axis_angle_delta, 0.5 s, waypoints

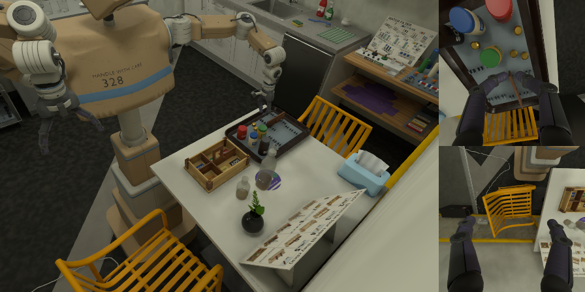R 337 -277 1406, 0 0 -100, 0 100 0, 126, tips 0 -74 146, 0 74 147. L 314 577 1082, 1 -1 -100, -96 26 -2, 12, tips 0 15 146, 0 -14 147. Base. Camera 976 -337 1947, -50 48 -72, 64 77 6

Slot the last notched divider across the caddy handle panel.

right position: 0.1 0.0 0.0; index: 0.0 0.0 0.0
left position: 2.1 8.6 -2.8; rotation: 0.01 0.04 1.00 16.0; gripper: 1.2; index: 0.0 0.0 0.0
base: 0.0 0.0 0.0
